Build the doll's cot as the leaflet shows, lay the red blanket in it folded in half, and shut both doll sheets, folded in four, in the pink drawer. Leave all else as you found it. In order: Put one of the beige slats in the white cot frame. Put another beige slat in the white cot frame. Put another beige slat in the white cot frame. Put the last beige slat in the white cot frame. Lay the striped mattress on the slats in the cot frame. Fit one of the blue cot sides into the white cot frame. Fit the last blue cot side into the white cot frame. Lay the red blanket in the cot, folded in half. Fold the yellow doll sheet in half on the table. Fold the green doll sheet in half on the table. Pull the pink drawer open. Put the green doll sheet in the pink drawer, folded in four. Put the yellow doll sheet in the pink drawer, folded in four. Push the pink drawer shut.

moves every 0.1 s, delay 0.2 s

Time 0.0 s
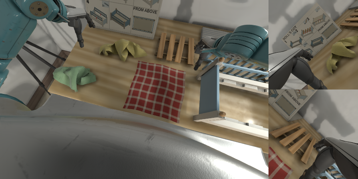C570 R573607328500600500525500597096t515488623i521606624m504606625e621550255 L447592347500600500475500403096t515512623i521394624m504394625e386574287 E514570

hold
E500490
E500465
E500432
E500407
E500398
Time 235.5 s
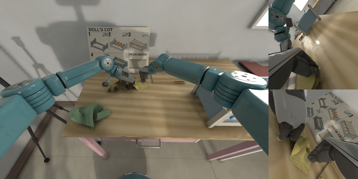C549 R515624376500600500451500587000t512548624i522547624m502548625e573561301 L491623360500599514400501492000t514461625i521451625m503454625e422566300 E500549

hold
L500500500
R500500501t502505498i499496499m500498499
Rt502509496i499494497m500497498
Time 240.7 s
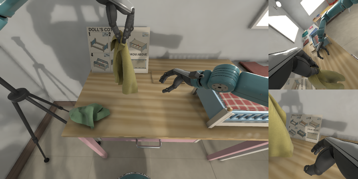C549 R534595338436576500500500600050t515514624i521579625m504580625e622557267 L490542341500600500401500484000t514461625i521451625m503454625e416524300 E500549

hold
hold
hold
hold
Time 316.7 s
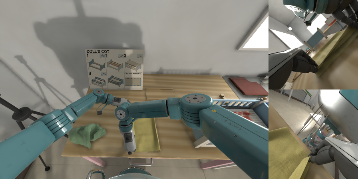C549 R495657286500600500513500401000t516542625i521551626m505546625e550581296 L491657341547588499412547506000t515455625i522448626m504453626e429593288 E500549

Rt500480500i500517499m500521501 Lt501523500i498481500m501484499
R499499500t500488500i500511500m500509500e500504498 L499499500t500516500i499488500m501490500
R499499500t500496500i500503500m500501499e501506497 L499499500t500507500i500494500m501495500
R499500500i500499500e500506497 Lm501499501
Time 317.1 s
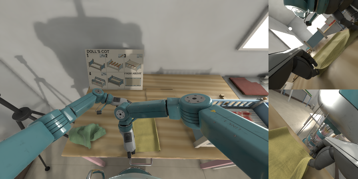C549 R495657286500600500513500401022t515529625i521565626m504567626e550581296 L491657342547588499412547506017t516468625i521437625m503436625e428592288 E500549

Re500503498 L499500500t500499500i500501500
hold
hold
hold
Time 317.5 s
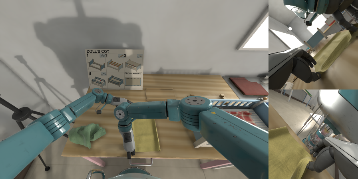C549 R494657286500600500513500401028t515525625i521569626m504568625e550583295 L490656341547588499412547506029t515475624i521431626m504431626e427592288 E500549

R497495500 L496496500
R495491500e499501499 L493492500
R494488499e498502499 L490490500
R495489499e498502499 L491490499
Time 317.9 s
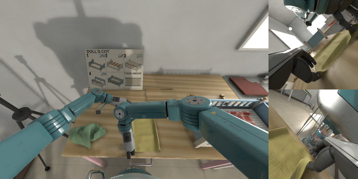C549 R493655286500600500513500401028t515525625i521568625m504568625e550583295 L489655342547588500412547506028t515475624i521431626m504432626e426592288 E500549

R495489501e498501499 L491489499
R497488501 L490488499500498502500
R500483502500503500500 L488484499499495506500
R504478504500507500500 L487479498497492510500e462485495
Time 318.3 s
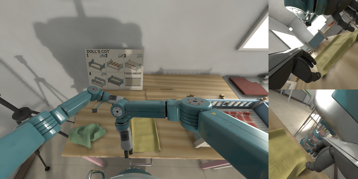C549 R491651286500600500513500401028t515525625i521568625m504568625e549583294 L485651341546589500412546506028t515475624i521431626m504432626e420592286 E500549

R508474506500510500500 L486476498497490512500
R511473507500511500500 L486476497497489513500
R511472508500511500500 L487476497497489512500
R511472507499511500500 L487476497497490512500
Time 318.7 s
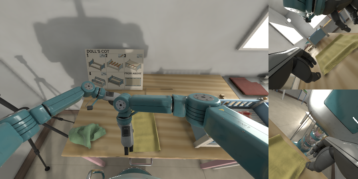C549 R493641288500600500502500400028t515525625i521568625m504568625e555581297 L479642341532595502405532493028t515475624i521431626m504432626e406586284 E500549

R512472508499512500500 L486476497497490512500
R512472508500512500500 L486476497497490512500
R512472508500511500500 L486477497497490512500
R511474507500510500500 L487478498497490512500
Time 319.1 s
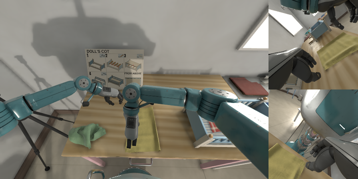C549 R498629291499600500485500401028t515525625i521568625m504568625e565577299 L472632339514599502404514478028t515475624i521431626m504432626e395575285 E500549

R507484504499507499500 L492486499498493508500
hold
hold
R500500500
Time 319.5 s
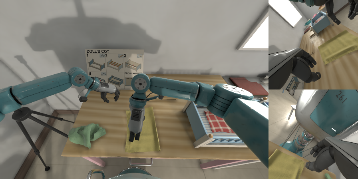C549 R502620293500600500474500404028t515525625i521568625m504568625e572573300 L468625339500600500406500467028t515475624i521431626m504432626e391567286 E500549

hold
R502499503500504500500t500495500i500505500m500505500 L499499500500499500500t500505500i500495500m500494500e498496500
R504499507500512500500t500494500i500506500m500506500 L497498500500496500500t500506500i500494500
R505498509500517500500 L495496500500493500500
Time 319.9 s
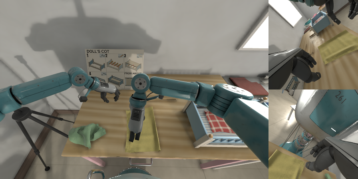C549 R502620293500600499473500404028t515525625i521568625m504568625e572573300 L467625339500600500406500466028t515475624i521431626m504432626e391567286 E500549

R506498510500519500500 L495496500500492500500
R506497511500519500500 L494496500500492500500
R506498511500519500500 L494496500500493499500
R506498510500519500500 L494496500500493500500
